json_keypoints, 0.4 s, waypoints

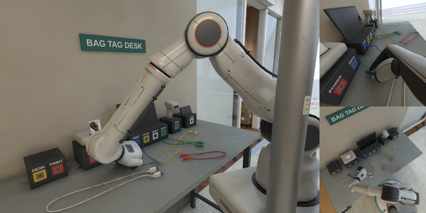R 432 480 875, 60 30 -74, 43 -90 -2, 0, tips 17 53 177, 23 77 179, 9 64 89, -15 61 79, -31 60 72. Base. Camera -303 465 1268, 95 -23 -20, -25 -97 -5
{"arm": {"points": [360.4, 443.8, 964.0, 427.7, 489.1, 875.1, 436.4, 471.0, 874.7], "thumb": [16.5, 53.3, 176.9], "index": [22.9, 77.2, 179.0], "middle": [9.4, 64.2, 88.9], "ring": [-14.6, 61.3, 79.2], "little": [-31.4, 59.7, 71.9]}, "base": [0.0, 0.0, 0.000]}

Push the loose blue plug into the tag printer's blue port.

{"arm": {"points": [360.5, 443.6, 962.1, 427.7, 489.1, 873.1, 436.4, 471.0, 872.7], "thumb": [22.3, 64.6, 173.7], "index": [25.0, 66.6, 175.8], "middle": [9.3, 64.1, 89.4], "ring": [-15.0, 61.4, 78.8], "little": [-30.6, 59.9, 71.6]}, "base": [-0.2, 0.1, 0.000]}
